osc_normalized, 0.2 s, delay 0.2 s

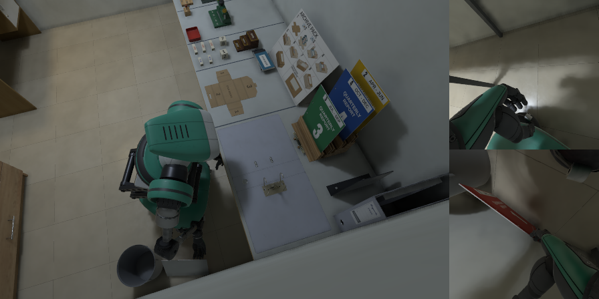R 216 -450 271, 12 -99 -2, 2 2 -100, 96, tips 15 -36 106, 21 130 107, 4 127 110, -13 131 104, -31 125 83. L 299 148 366, -21 -37 -90, -46 -77 43, 41, tips 15 -19 125, 21 -75 125, 4 -75 125, -12 -75 122, -27 -77 109. Base. Camera 451 -454 1922, -7 42 -90, 99 10 -3

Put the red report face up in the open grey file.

[-0.002, -0.013, 0.015, -0.048, -0.008, -0.012, -1.00, 0.000, 0.000, 0.000, 0.000, 0.000, 0.000, 0.001, 0.006, -0.004, 0.000, 0.000, 0.000, 0.000, 0.000, 0.000, 0.000, 0.000, 0.000, 0.000, 0.000, 0.000, 0.16, 0.000, 0.000, 0.000, 0.000, 0.000, 0.000, 0.000, 0.000, 0.000, 0.000, 0.000, 0.000, 0.000, 0.000, 0.000, 0.000, 0.000, 0.000]
